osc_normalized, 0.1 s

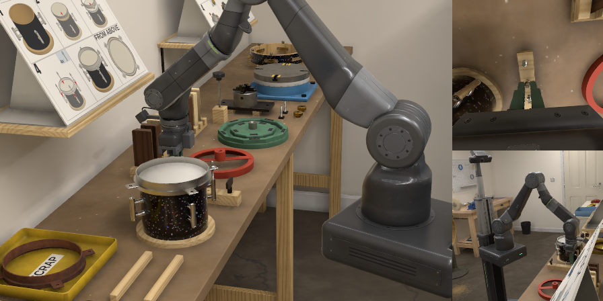R 599 104 905, 0 0 -100, 37 -93 0, 10. Base. Camera -594 1350 1618, 60 -72 -36, -78 -63 -3

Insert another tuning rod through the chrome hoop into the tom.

[0.000, 0.000, 0.000, 0.000, 0.000, 0.000, 0.81, 0.000, 0.000, 0.000]
